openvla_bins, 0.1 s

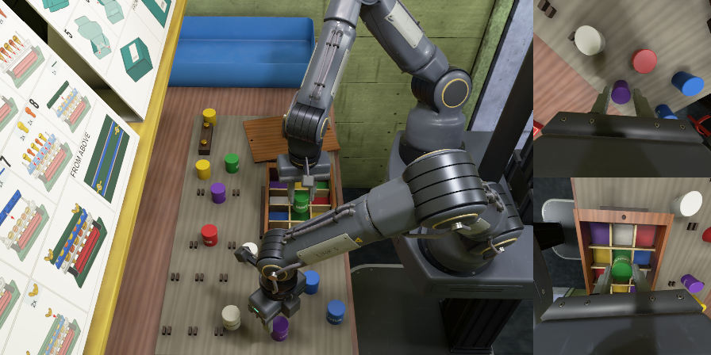R 80 42 1236, 0 68 74, -99 8 -8, 35. L 21 283 1075, 0 68 73, 72 -51 47, 41. Base. Camera 1050, 0 -68 -73

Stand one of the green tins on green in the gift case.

127 135 135 128 128 128 2 128 129 129 128 128 128 95 128 128 128
